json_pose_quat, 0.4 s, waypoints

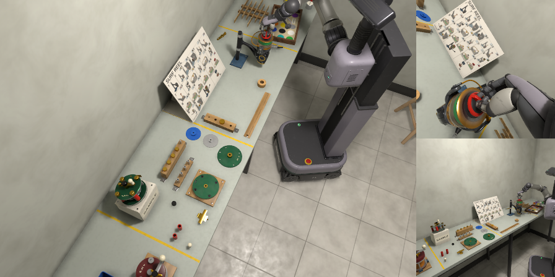R 417 -233 271, 0 0 -100, 97 -26 0, 2, tips 12 30 104, 20 45 105, 4 45 105, -9 36 47. Base. Camera 820 1085 1515, -4 -50 -87, -100 8 0
{"arm": {"position": [0.417, -0.233, 0.271], "rotation": [0.000, -0.793, -0.609, 0.000], "gripper": 0.002, "thumb": [0.012, 0.030, 0.104], "index": [0.020, 0.045, 0.105], "middle": [0.004, 0.045, 0.105], "ring": [-0.009, 0.036, 0.047]}, "base": [0.000, 0.000, 0.000]}

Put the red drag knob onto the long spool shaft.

{"arm": {"position": [0.417, -0.233, 0.266], "rotation": [-0.001, -0.793, -0.609, 0.000], "gripper": 0.000, "thumb": [0.013, 0.048, 0.096], "index": [0.018, 0.036, 0.101], "middle": [0.004, 0.036, 0.100], "ring": [-0.008, 0.036, 0.047]}}
